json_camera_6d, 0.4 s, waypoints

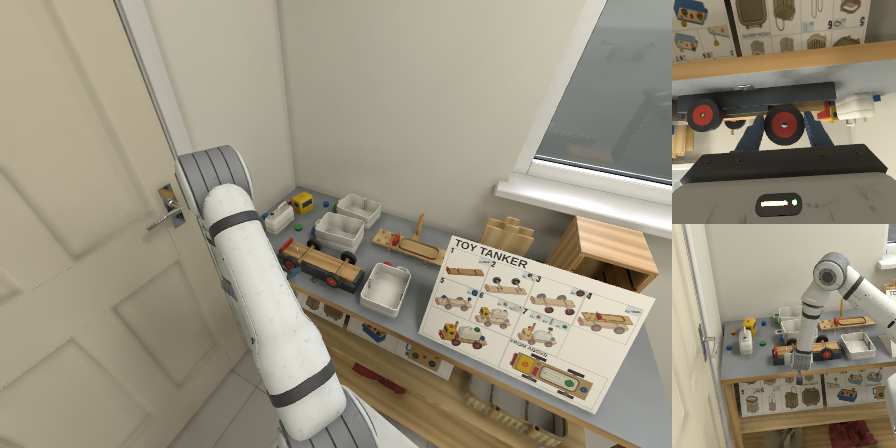R -152 139 942, 42 -6 91, -87 -31 38, 56. Base. Head -51 39. Camera 1533, 0 -78 -63
{"arm": {"position": [-0.152, 0.139, 0.942], "rotation": [-0.258, 0.948, 0.185, -0.870, -0.311, 0.382], "gripper": 0.056}, "base": [0.000, 0.000, 0.000], "head": [-0.888, 0.680]}

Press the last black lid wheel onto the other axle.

{"arm": {"position": [-0.149, 0.156, 0.963], "rotation": [-0.258, 0.948, 0.185, -0.871, -0.311, 0.381], "gripper": 0.046}, "base": [0.000, 0.000, 0.000], "head": [-0.888, 0.680]}
